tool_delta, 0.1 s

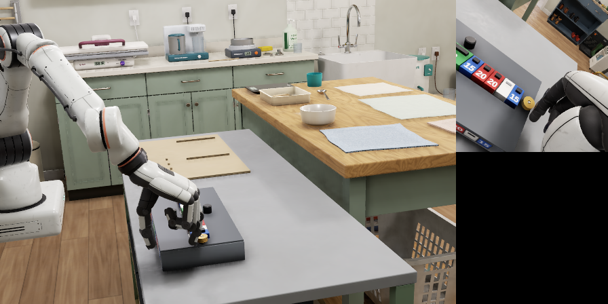R -147 524 1167, -5 100 -1, 98 5 21, 47, tips 22 18 176, 22 111 178, 9 62 105, -14 57 94, -30 55 85. Base. Camera 605, -1 27 96, 100 5 0

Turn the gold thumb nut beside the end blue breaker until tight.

R496537499500500500501t500500500i500503499m500500500r500500500l500500500 B500500500
